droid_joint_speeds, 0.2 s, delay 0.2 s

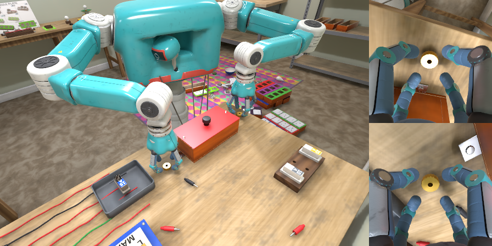R joints 78 40 -72 84 -96 85 -159, 517 -156 28, 0 0 -100, 79 61 0, 42, tips 0 -28 123, 28 0 123, 0 28 123, -27 0 123. L joints 67 52 -66 123 -101 91 166, 366 175 30, -1 0 -100, 12 99 0, 42, tips 0 28 123, 28 0 123, 0 -27 123, -27 0 123. Torso joints 375. Base. Camera 914 -197 481, -76 20 -62, 30 95 -6

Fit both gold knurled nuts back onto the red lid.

[-0.01, -0.01, -0.01, -0.01, -0.01, -0.01, -0.01, 0.67, 0.000, 0.000, 0.000, 0.000, 0.000, 0.000, 0.000, 0.000, 0.000, 0.000, 0.000, 0.000, -0.01, 0.00, -0.01, -0.01, -0.02, -0.01, -0.01, 0.67, 0.000, 0.000, 0.000, 0.000, 0.000, 0.000, 0.000, 0.000, 0.000, 0.000, 0.000, 0.000, 0.000, 0.000, 0.000, 0.00]
